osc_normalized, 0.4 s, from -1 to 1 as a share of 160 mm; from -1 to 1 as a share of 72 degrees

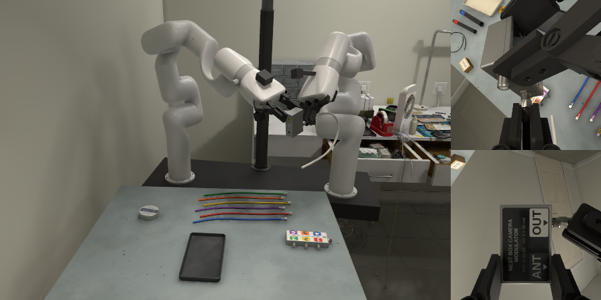R 430 101 370, 52 75 -41, -74 63 21, 44. L 389 164 345, 66 -29 -70, -67 -65 -36, 7. Camera 1442 110 665, -91 -16 -38, -17 98 0

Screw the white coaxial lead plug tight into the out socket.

[0.000, 0.000, 0.000, 0.000, 0.000, 0.000, 0.23, 0.039, 0.051, -0.014, -0.393, 0.341, 0.116, 0.54]
